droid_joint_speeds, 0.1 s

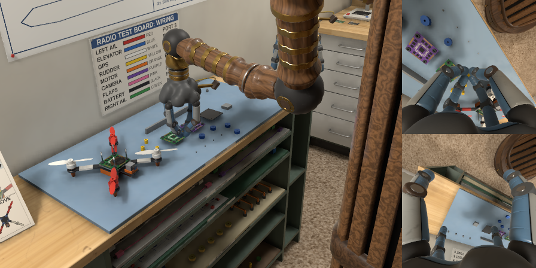R joints 70 46 -89 105 47 -101 -60, 602 -354 1061, 0 0 -100, 0 100 0, 195, tips 0 -110 179, 109 0 179, 0 109 179, -109 0 179. L joints -73 24 82 96 -23 -98 9, 586 143 941, 0 0 -100, -93 -37 0, 6, tips 0 12 179, 13 0 179, 0 -14 178, -12 0 179. Torso joints 631. Base. Camera -449 736 1598, 73 -47 -49, -55 -83 -3

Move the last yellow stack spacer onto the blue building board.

[0.00, 0.00, 0.00, 0.00, 0.00, 0.00, 0.00, 0.00, 0.000, 0.000, 0.000, 0.000, 0.000, 0.000, 0.000, 0.000, 0.000, 0.000, 0.000, 0.000, -0.10, 0.02, 0.13, -0.27, -0.03, 0.30, 0.46, 1.00, 0.000, 0.000, 0.000, 0.000, 0.000, 0.000, 0.000, 0.000, 0.000, 0.000, 0.000, 0.000, 0.000, 0.000, 0.000, 0.00]
